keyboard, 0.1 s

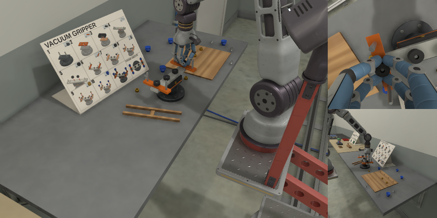R 85 632 1061, 0 100 0, -80 0 -60, 0, tips 18 -8 148, 18 8 147, -18 8 148, -18 -8 147. Base. Camera 750, 0 65 76, 100 0 0

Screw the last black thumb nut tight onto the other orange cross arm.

> e11 thumb 0 5 -2 index 0 -6 -3 middle 0 -6 -3 ring 0 6 -3
